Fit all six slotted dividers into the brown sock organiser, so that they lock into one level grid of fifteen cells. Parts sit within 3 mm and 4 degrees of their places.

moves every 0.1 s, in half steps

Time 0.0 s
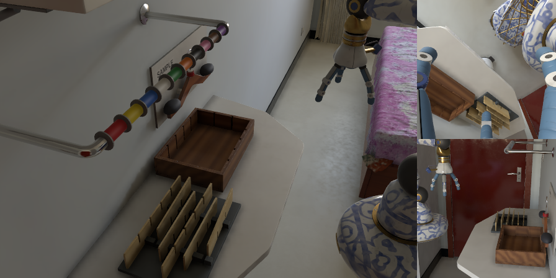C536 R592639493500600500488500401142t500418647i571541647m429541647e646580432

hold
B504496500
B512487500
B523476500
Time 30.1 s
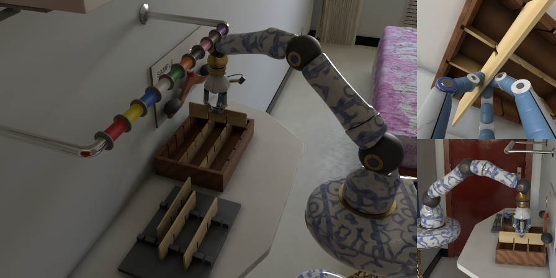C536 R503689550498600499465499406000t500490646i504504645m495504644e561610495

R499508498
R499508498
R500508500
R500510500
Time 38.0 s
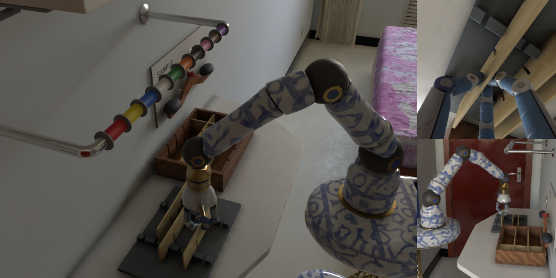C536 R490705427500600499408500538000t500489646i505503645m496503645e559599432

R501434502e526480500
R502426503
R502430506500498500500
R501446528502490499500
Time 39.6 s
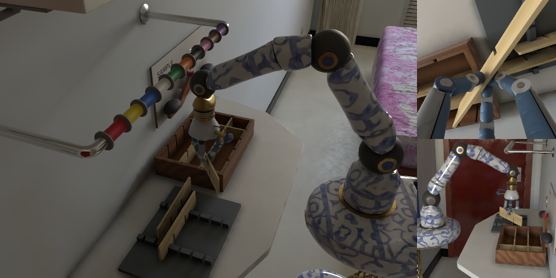C536 R493686478500600499406499466000t500489646i505504645m496503645e565592456

R507502588501462502500
R507502588500464500500
R506502587502464499500
R506500587502464499500
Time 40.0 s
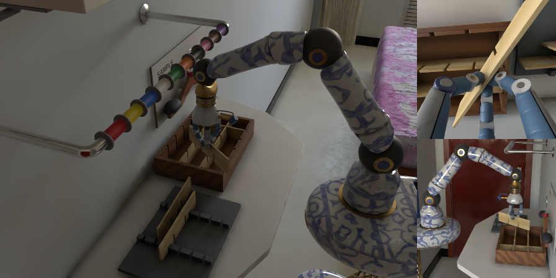C536 R494686497500600499418499442000t500489646i505504645m496503645e563594465

R509500587500464500500
R507500588501464502500
R506502587501462502500
R506502587500462500500
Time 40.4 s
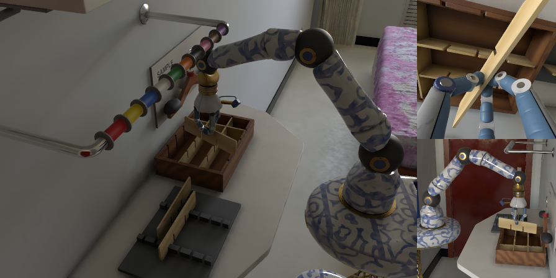C536 R495687515499600499437498422000t500489646i505503645m496503645e561598475

R505502585502464499500
R507502577502468499500
R505504563501474502500e492524531
R503506546501482502500
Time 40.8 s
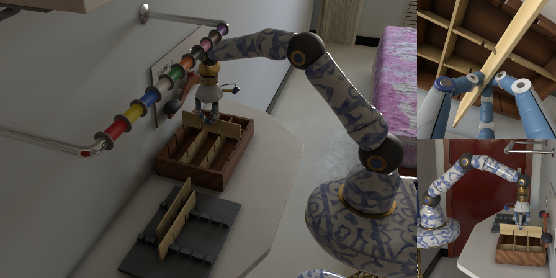C536 R496687531499600498457498410000t500489646i505504645m496503645e559604485

R503506527500488500500
R502502511
hold
R500498500503500501500
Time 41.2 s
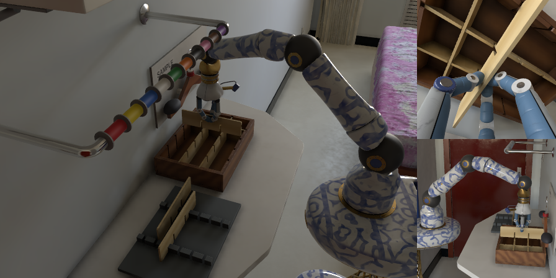C536 R497688535499600498462498408000t500489646i505503645m496503645e559606487

hold
hold
R499506498
R498510497499500498500
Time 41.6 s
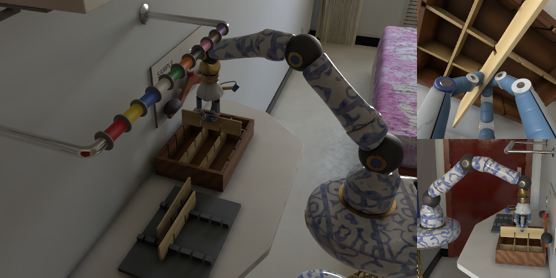C536 R497689535499600499462499408000t500489646i505503645m496503645e559606486

R500510496
R501508497
R500508500
R500510500
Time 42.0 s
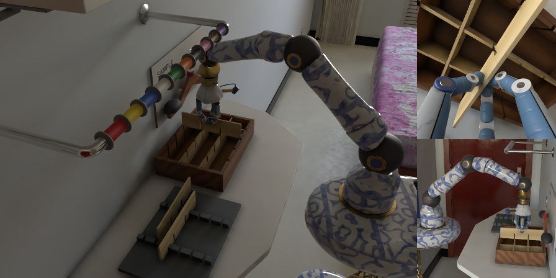C536 R497691535500600499462499408000t500489646i505504645m496503645e558607486

R500514500
R500516500
R500520500
R500524500
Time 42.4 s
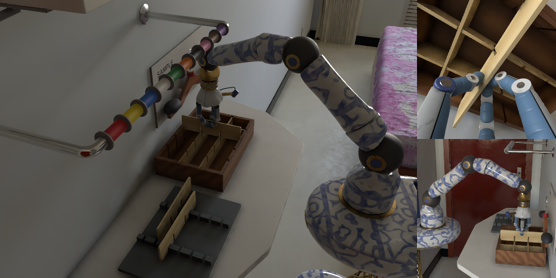C536 R496694535500600499462499408000t500489646i505503645m496503645e557608487

R500524500
R500524500
R500522500
R500520500
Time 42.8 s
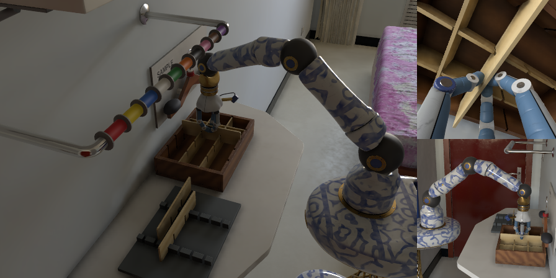C536 R496700535500600499462499408000t500489646i505503645m496503645e556609488

R500520500
R500522500
R500522500
R502520499
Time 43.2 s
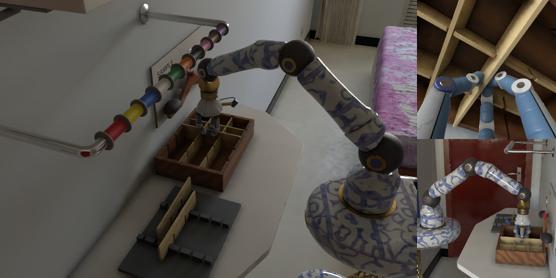C536 R496704535500600499462499408000t500489646i505503645m496503645e555611488

R500516500
R500512500
R500508500
R500508500
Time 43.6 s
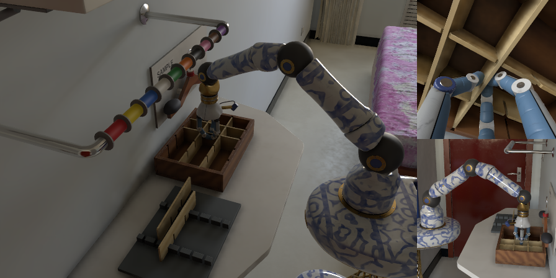C536 R496707535500600499462499408000t500489646i505503645m496503645e555612489

hold
R500504500500498500500
hold
hold
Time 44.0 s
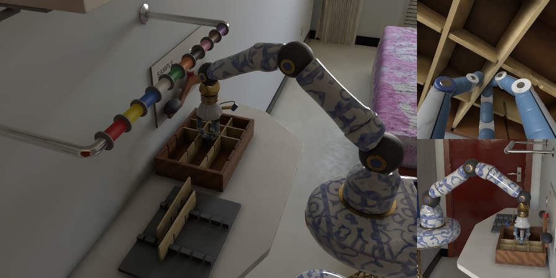C536 R496707534500600499463499407000t500489646i505504645m496503645e555612489

R500500500t500520488i477486481m523486480
R500496500t500507497i491495495m509495495
R500484500t500499500i501500500m499500500
R500468500t500499500i501500500m499500500
R501454497500502500500t500499499i501500499m499500499
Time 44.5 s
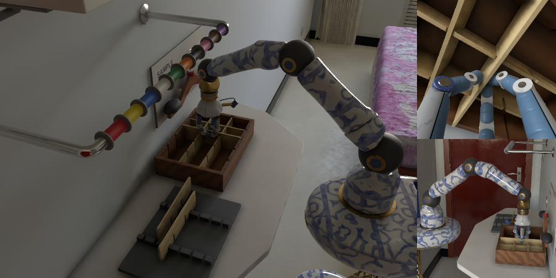C536 R496703534500600499463499407005t500486647i507505646m493505646e556611488

R499448491500506500500t500499499i501501499m499501499
R493452471500514500500t500495500i506503500m494503500
R487464451500522500500t500489500i511506501m489507501
R483480430500530500500t500492499m489506501
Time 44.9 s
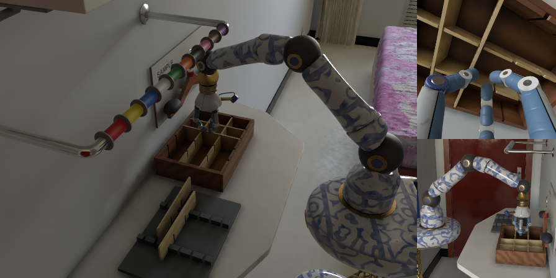C536 R495694527500600499452499412020t500477647i514508646m487508646e557606484

R480492420500534500500t500495499i508504501
R480498418498536501500t500501500m496502500
R480500418498536501500t500504500m498501500
R481500419499536498500
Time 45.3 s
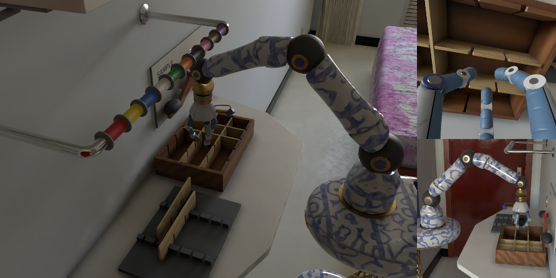C536 R491694510499600499430499428029t500476646i519511646m481511646e557601474

R481500419499538498500
R481500419500538500500
R480500418500536500500
R480498418500536500500e493496452
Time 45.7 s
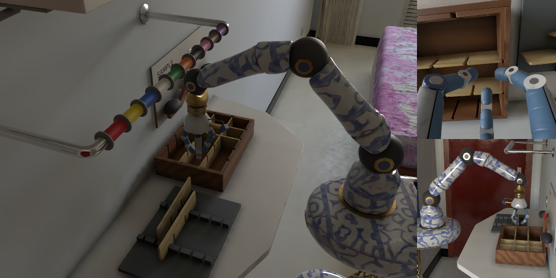C536 R487694493500600499414500450029t500477646i520511646m481511647e556600465

R480500420498536501500e493498452
R480500420498536501500
R481500419500538500500
R481498419500538500500
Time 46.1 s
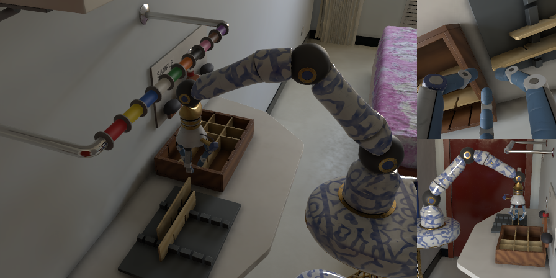C536 R483694475500600499403500475029t500477646i520511646m481511647e555599455

R480498418500536500500
R481500419500536500500
R481500419500536500500
R481500419498538501500
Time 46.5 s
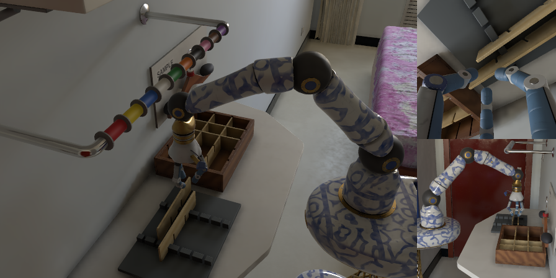C536 R479694458500600500400500502029t500477646i520511646m481511647e553601446

R481500419498538501500
R480500418499536503500
R480502420501536502500
R482510431500532500500
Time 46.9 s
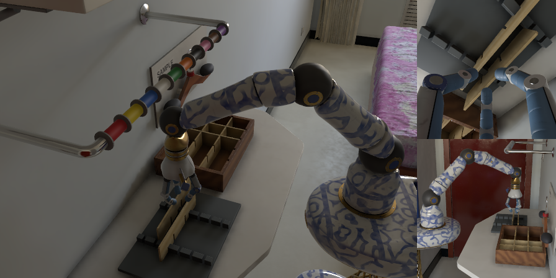C536 R475694443500600500403500525029t500477646i520511646m481511647e552603437

R486518442498526501500
R492522462498516501500
R495520482500508500500
R497514495
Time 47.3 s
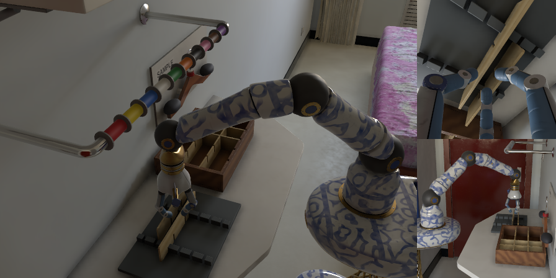C536 R473699434500600500408500538029t500477646i520511646m481511647e550607433

hold
hold
hold
R500510500498500501500t500502500i498499500m502498500
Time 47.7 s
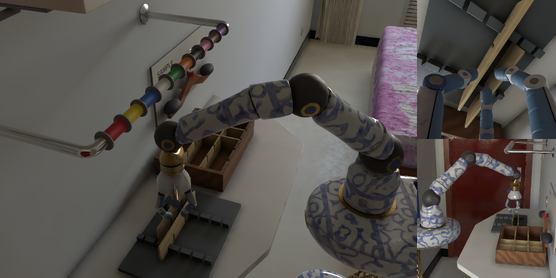C536 R473699434500600500408500538029t500478646i520511646m481511647e549607433

R502520499t500504500i496498500m504497500
R502528499t500504500
R500530500t500504500i496498500m504498500
R500526500t500504500i496498500m504498500
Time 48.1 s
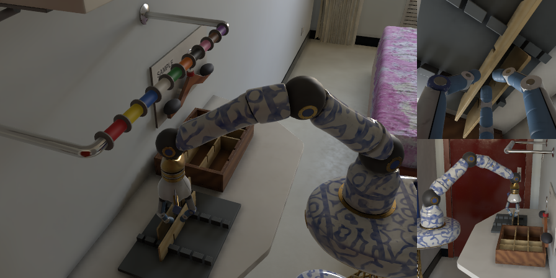C536 R473705434500600499408500538019t500482646i515509647m485509647e548609433

R500518500t500504500i496498500m504498500
R500510500t500504500i496497500m504498500
Rt500504500i496497500m505497500
Rt500504500i496497500
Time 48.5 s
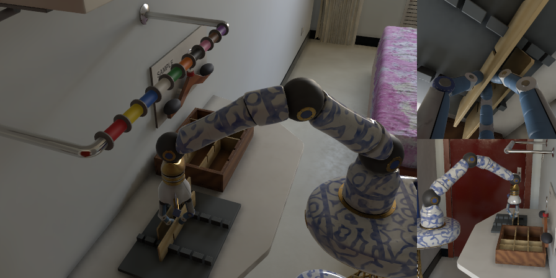C536 R473707434500600499408500538010t500487647i511506647m489506647e547610432

Rt500504500i495497500m505497500
Rt500499500i495497500m500500499
Ri495497499m500500499
Rt500503499i498498499m503498499
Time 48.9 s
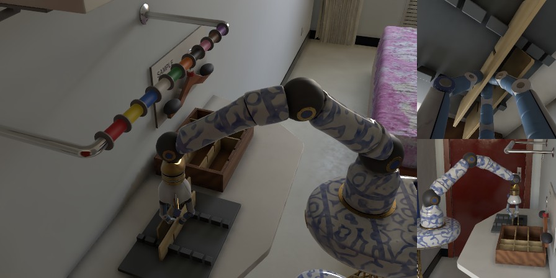C536 R473707434500600499408500538006t500486647i507505647m491506646e547610432

Rt500514494i486491490m515491491
Rt500524487i475485479m527484480
Rt500529480i468481469m532481470
R501498502t500528481i470481470m530481471
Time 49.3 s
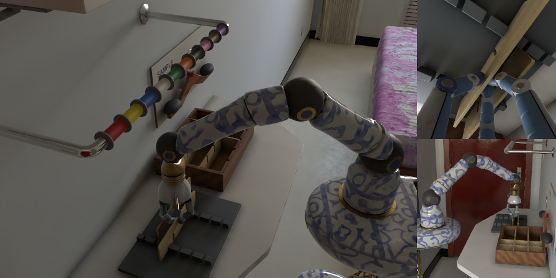C536 R473707434500600499408500538000t500490646i505504646m495504645e547610432

R501488502i470481471
R500476500
R500454500
R500434500
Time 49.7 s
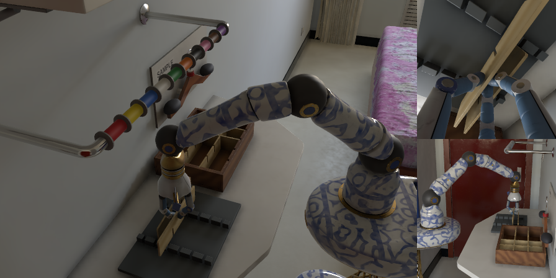C536 R473700434499600499408500538000t500490646i505504646m495504645e549608433

R501426502
R502430506500496500500
R504448521500488500500
R507464536500482500500
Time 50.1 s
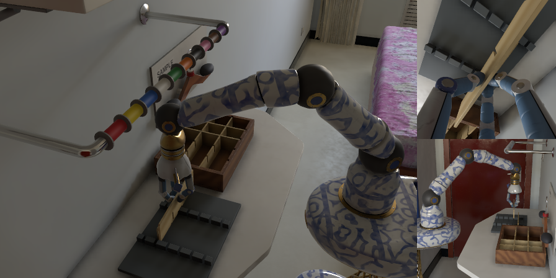C536 R474687437499600499406499533000t500490646i505504646m495504645e553603435

R512480552499474498500
R514492562501466497500e506488525
R515500571502464499500e506490527
R515502571500464500500e506490532
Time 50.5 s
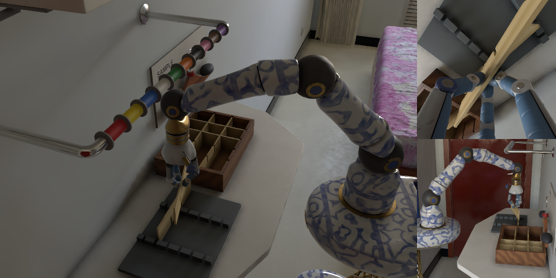C536 R476686450499600499400500510000t500490646i505504646m495504645e554600441

R515500571500464500500
R514500570502464499500
R514500570502462499500
R516502568500462500500
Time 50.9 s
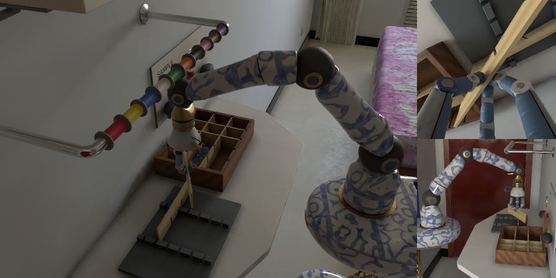C536 R479686465500600499402499482000t500490646i505504646m495504645e555599448

R517502570500464500500
R516500568500464500500
R514500570502464499500
R515500571502464499500
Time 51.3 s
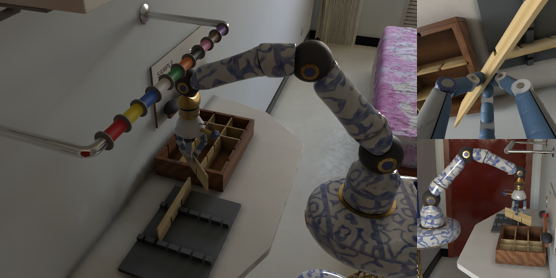C536 R482686480500600499410499457000t500490646i505504646m495504645e556598456

R515502571500464500500
R514502570500464500500
R514500570501462502500
R516500568503462501500
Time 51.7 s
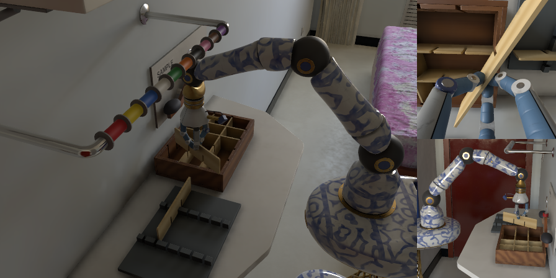C536 R485686495499600499425499434000t500490646i505504646m495504645e557599464

R517500570502464499500
R516502568500464500500
R514502570500464500500
R516502568500464500500
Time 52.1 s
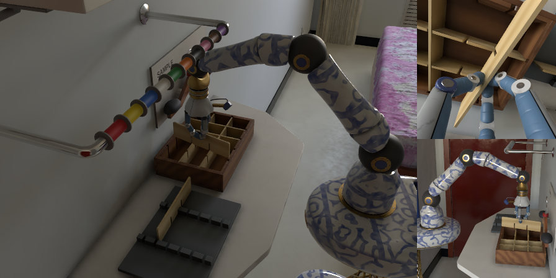C536 R489687510499600499445499417000t500490646i505504646m495504645e557600472

R514502562500468500500
R511504550500472500500
R508504535503480501500
R504506521503490501500
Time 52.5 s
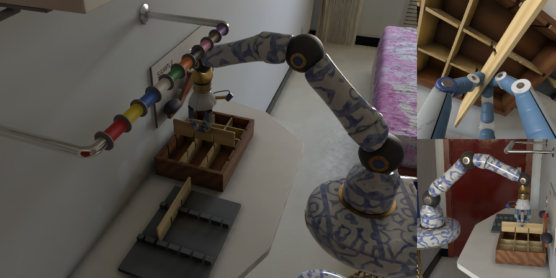C536 R491688519499600499461499408000t500490646i505504646m495504645e558603478

R501502509500496500500
hold
hold
hold
hold
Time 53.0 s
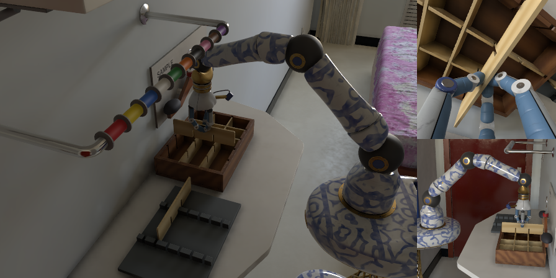C536 R491688520499600499462499408000t500490646i505504646m495504645e557603479

R502504499
R503508498
R502508499502502499500
R500508500
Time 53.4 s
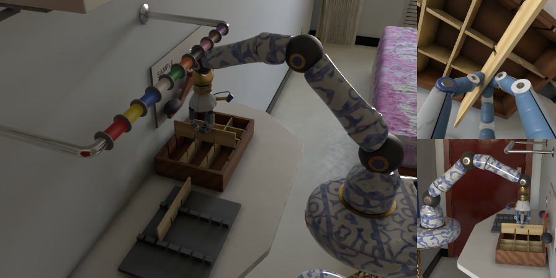C536 R491690520500600499461499408000t500490646i505504646m495504645e557603479

R500510500
R502510499
R502512499
R500514500
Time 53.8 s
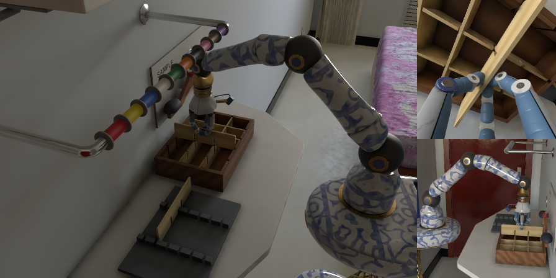C536 R491692520500600500461500408000t500490646i505504646m495504645e557604479

R500520500
R500526500
R500526500
R500524500
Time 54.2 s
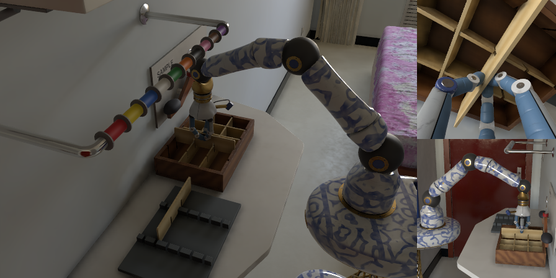C536 R491698520500600500461500408000t500490646i505504646m495504645e556605480

R500520500
R500518500
R500520500
R500524500
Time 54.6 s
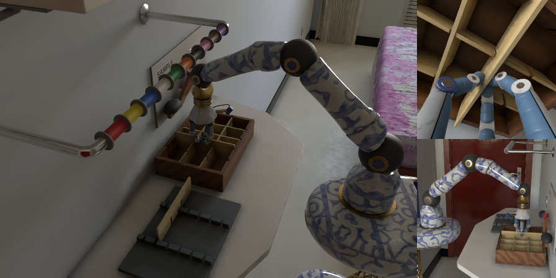C536 R491702520500600500461499408000t500490646i505504646m495504645e554607480

R500524500e492508498
R500520500e493506497
R500514500e496504498
R500512500e497504499
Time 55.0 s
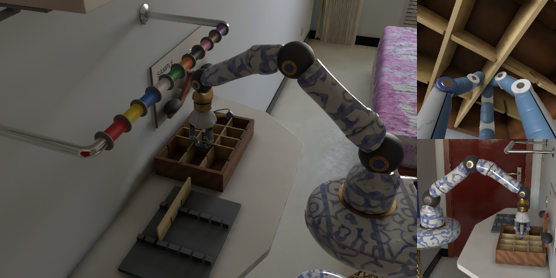C536 R491706520500600500461500408000t500490646i505504646m495504645e553608480

R500510500
R500508500
R500504500
Rm529481472
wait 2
R500500500t500514492i483489488m516489488
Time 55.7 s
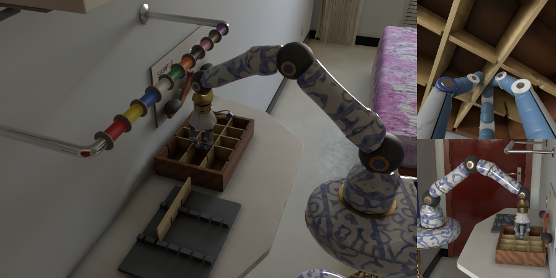C536 R491707520500600500461500408000t500490646i505504646m495504645e553609480

R500496500t500501500i499500500m501500500
R500482500t500499500i501500500m499500500
R502466499t500499500i501501500m499501500
R500452496498502501500t500499499i501500499m499500499
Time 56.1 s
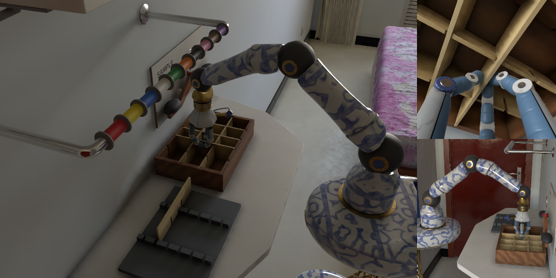C536 R491704520500600500461500408005t500487647i507506647m494506646e554607480

R498446489498506501500t500498499i502501499m498501499
R492454477500514500500t500492499i509504500m491504500
R487468461500524500500t500489499i511506500m489505501
R484484449500532500500t500492500m490505502
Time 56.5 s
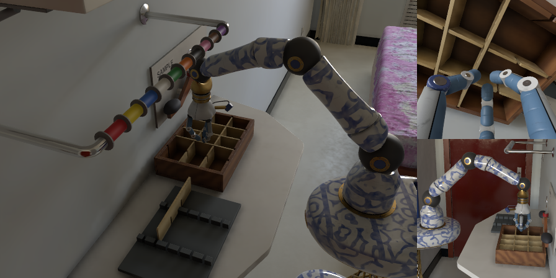C536 R489694515499600499452499412019t500480646i514509646m487509645e555604476

R482494443500536500500t500497500m493503501
R483498440500538500500
R482500438500538500500t500501500
R480500439500538500500
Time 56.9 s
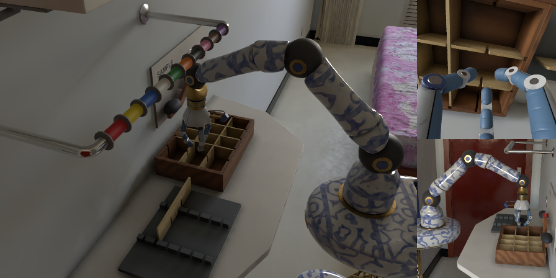C536 R486694502499600500430499429029t500476646i519512646m481511646e554602469

R480500439498540501500i501500500
R482500438498540501500
R483500440500538500500
R482500438500538500500
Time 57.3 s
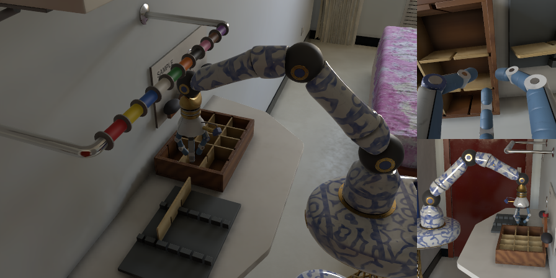C536 R482694490499600500412499452030t500477646i520512646m480512647e553602461

R480500439498538501500
R481498441498538501500
R483500440499538498500
R482500438499538498500
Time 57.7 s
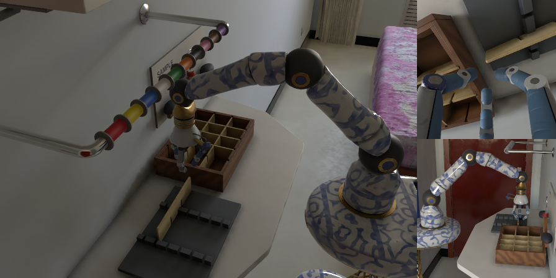C536 R478694477500600499402500478030t500477646i520512646m480512647e551603454

R480500439498540501500e491510460
R481498441498540501500
R483500440500538500500
R480500439500538500500
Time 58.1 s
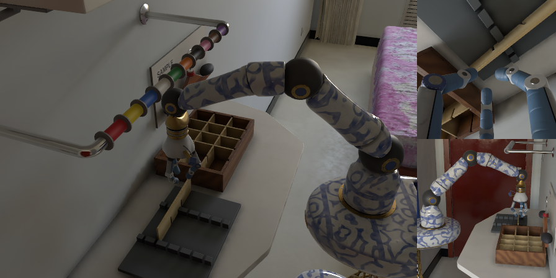C536 R474694464500600499400500507030t500477646i520512646m480512647e549605446

R480502439500538500500
R484508446500534500500
R487516454498528501500
R490522470499518503500
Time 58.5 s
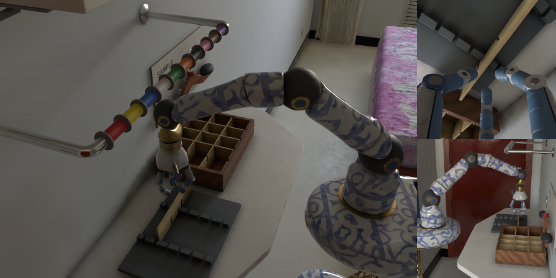C536 R470696452500600499405500531030t500477646i520512646m480512647e547608440

R496524486500510500500
R498514497
hold
hold
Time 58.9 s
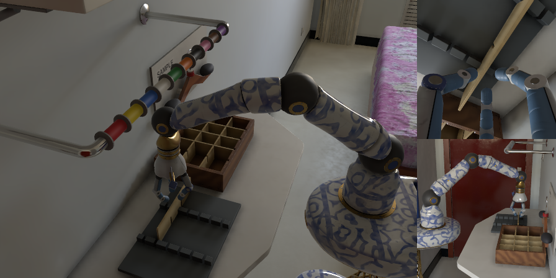C536 R470699450500600499407500536030t500477646i520512646m480512647e546610439

hold
R500510500t500504500i497498500m504497500
R500520500
R500528500498500501500t500504500i497498500
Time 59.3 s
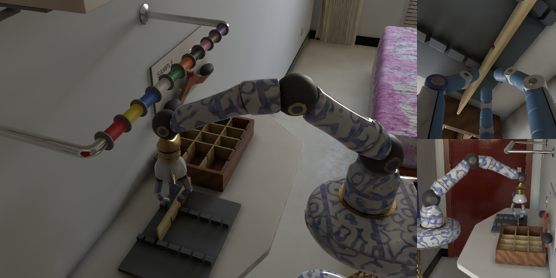C536 R470702450500600499407500536024t500480646i518510646m483509647e545611439

R500530500t500504500i497498500m504498500
R500526500t500504500i497498500m504498500
R500520500t500504500i497498500m504498500
R500510500t500504500i496498500m505497500
